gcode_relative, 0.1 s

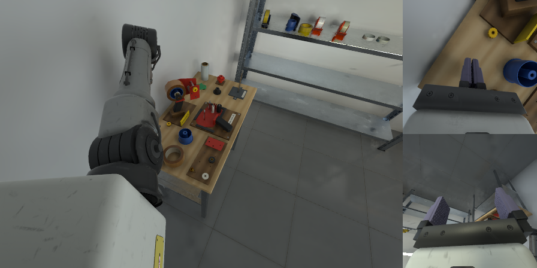R 596 -165 423, 7 10 -99, -98 -16 -8, 94. L -48 614 85, 3 59 -81, 100 -5 0, 2. Base. Head 86 54. Camera 165 73 788, 4 58 -81, 100 -7 0

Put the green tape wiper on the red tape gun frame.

T2 G91 G1 X21.2 Y5.5 Z9.6 A0.0 B-0.2 C-1.5 S0.0
